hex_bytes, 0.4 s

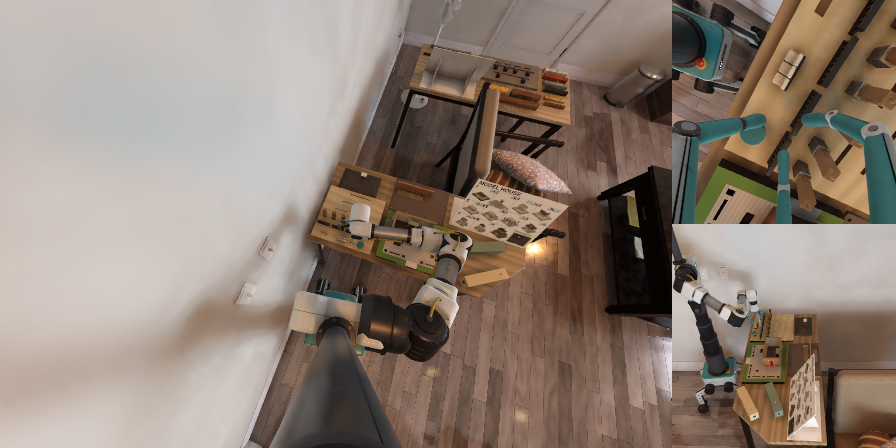R 97 1130 378, 0 100 4, 33 -4 94, 48, tips 0 -31 199, 26 15 200, -26 15 199. Base. Camera 1213, 0 93 36, 100 0 0

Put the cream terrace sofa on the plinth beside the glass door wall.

A0E7509007E07E0800BA3800800800800800800800800800800800800
